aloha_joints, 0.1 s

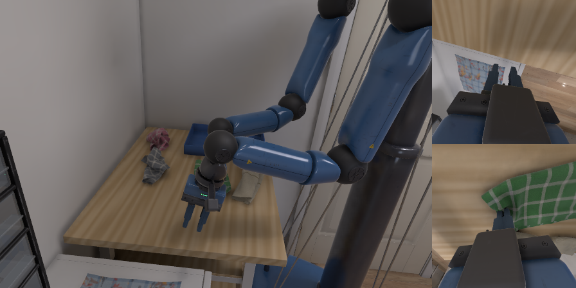R joints -36 15 78 -1 -93 32, 442 42 23, 0 -2 -100, 6 -100 2, 3. L joints 9 3 103 2 -92 -103, 503 273 87, 24 0 -97, -97 9 -24, 26. Torso joints 798. Base. Camera 480 828 583, -3 -90 -44, -100 0 6
[0.152, 0.057, 1.793, 0.034, -1.611, -1.805, 0.27, -0.627, 0.259, 1.354, -0.017, -1.628, 0.562, 0.03, 0.798, 0.000, 0.000, 0.000]

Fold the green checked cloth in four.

[0.153, 0.057, 1.794, 0.034, -1.611, -1.805, 0.27, -0.598, 0.232, 1.435, 0.008, -1.668, 0.539, 0.04, 0.798, 0.000, 0.000, 0.000]
